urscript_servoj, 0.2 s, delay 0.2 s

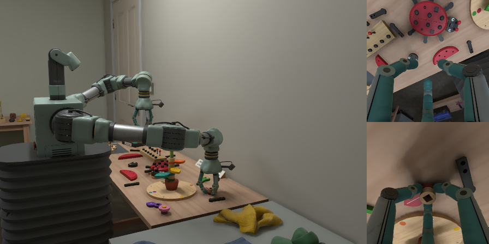R joints 85 30 -97 65 -119 95 -20, 615 -240 14, 0 0 -100, -89 -45 0, 24, tips 0 -20 146, 18 10 145, -16 10 145. L joints 113 40 -95 107 -109 116 -60, 453 184 246, -1 0 -100, 2 -100 0, 43, tips 0 29 146, 25 -15 146, -25 -14 146. Torso joints 313. Base. Camera -66 -1413 549, 42 89 -17, 91 -42 1
servoj([1.4818, 0.5237, -1.6937, 1.1344, -2.0692, 1.6540, -0.3521]) # right
rq_move(213) # right
set_thumb([0.000, -0.020, 0.146]) # right
set_index([0.018, 0.010, 0.145]) # right
set_middle([-0.016, 0.010, 0.145]) # right
servoj([1.9772, 0.6949, -1.6569, 1.8706, -1.8966, 2.0251, -1.0480]) # left
rq_move(179) # left
set_thumb([0.000, 0.029, 0.146]) # left
set_index([0.025, -0.015, 0.146]) # left
set_middle([-0.025, -0.014, 0.146]) # left
set_torso([0.313])
set_base([0.000, 0.000, 0.0000])

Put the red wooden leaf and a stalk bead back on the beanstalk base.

servoj([1.6129, 0.5566, -1.7096, 1.2447, -2.0483, 1.7733, -0.3563]) # right
rq_move(239) # right
set_thumb([0.000, -0.005, 0.139]) # right
set_index([-0.001, -0.001, 0.135]) # right
set_middle([0.002, -0.002, 0.134]) # right
servoj([1.9776, 0.6959, -1.6563, 1.8725, -1.8965, 2.0252, -1.0467]) # left
